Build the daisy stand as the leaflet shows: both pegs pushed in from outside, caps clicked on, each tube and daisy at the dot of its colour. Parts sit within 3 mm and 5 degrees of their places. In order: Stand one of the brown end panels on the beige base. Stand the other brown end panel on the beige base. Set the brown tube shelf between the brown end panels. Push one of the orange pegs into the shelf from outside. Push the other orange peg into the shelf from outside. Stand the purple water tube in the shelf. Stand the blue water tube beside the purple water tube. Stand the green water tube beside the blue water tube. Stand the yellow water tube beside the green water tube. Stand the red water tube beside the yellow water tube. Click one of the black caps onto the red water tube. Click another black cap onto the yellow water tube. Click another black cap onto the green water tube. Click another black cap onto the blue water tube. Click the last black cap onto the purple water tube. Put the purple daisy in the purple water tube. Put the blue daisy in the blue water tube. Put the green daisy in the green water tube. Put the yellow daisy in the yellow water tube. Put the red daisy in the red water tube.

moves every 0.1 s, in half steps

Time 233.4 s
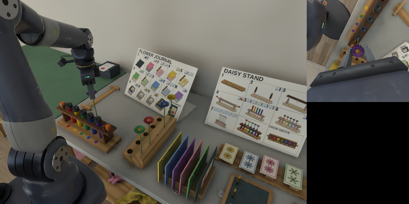C537 R431616417497600501470499595037e422513344

R500576500
R501558498
R501540498
R501526498
R501518498
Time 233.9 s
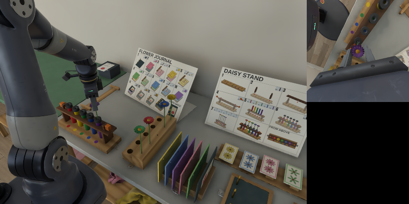C537 R431629417497600501470498595037e423514353

hold
R501502498
hold
hold
R501500498500500500511
hold
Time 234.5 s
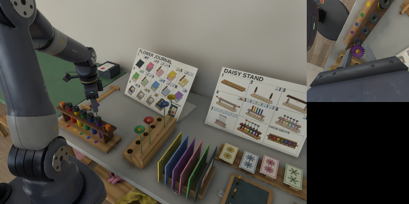C537 R431629417497600501470498595045e423514354

hold
R500498500
R500490500
R501476498
R505466498
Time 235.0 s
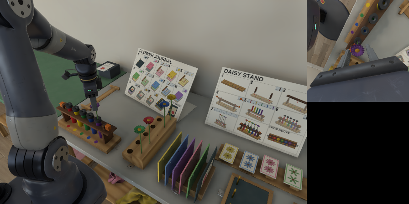C537 R431626417497600501470498595048e423514352

R515462500
R533470499
R555484498500502500500
R578492501501504498506
R593496501
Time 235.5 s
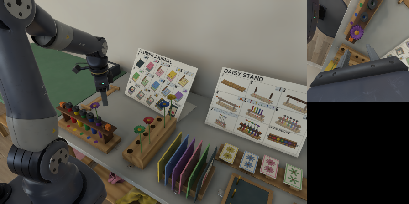C537 R445620417498600501472498596054e425514350

R600496500501502498500
R607494500501504498500
R604494502499504497500
R604496502499504497500
R604496502501504498500
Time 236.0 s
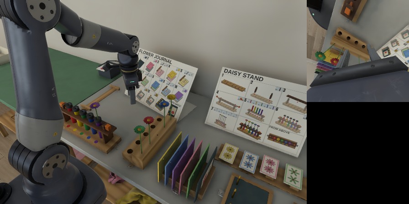C537 R474619418498600501475498597054e434516356

R605494500501504498500
R600494500501504498500
R600494500499504497500
R590496500
R572500499501502498500
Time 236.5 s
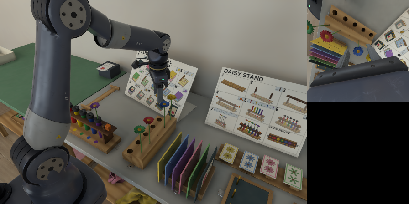C537 R500618418499600501478499597054e447521362

R548508499501502498500
R526520500
R511520500
hold
R499500497
